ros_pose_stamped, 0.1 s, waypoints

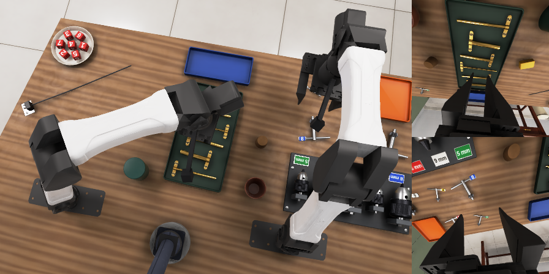R 398 -294 118, 0 1 -100, 4 100 1, 75. L 265 -22 107, 19 -5 -98, 14 99 -2, 28. Camera 92 -78 943, 21 4 -98, 19 -98 0
right_pose: {position: {x: 0.3984, y: -0.2936, z: 0.1183}, orientation: {x: 0.021, y: 1.000, z: 0.006, w: 0.000}}
right_gripper: {position: 0.0750}
left_pose: {position: {x: 0.2654, y: -0.0216, z: 0.1068}, orientation: {x: 0.071, y: 0.993, z: -0.016, w: 0.095}}
left_gripper: {position: 0.0281}

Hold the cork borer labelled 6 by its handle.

left_pose: {position: {x: 0.2516, y: -0.0511, z: 0.0765}, orientation: {x: 0.068, y: 0.994, z: -0.014, w: 0.083}}
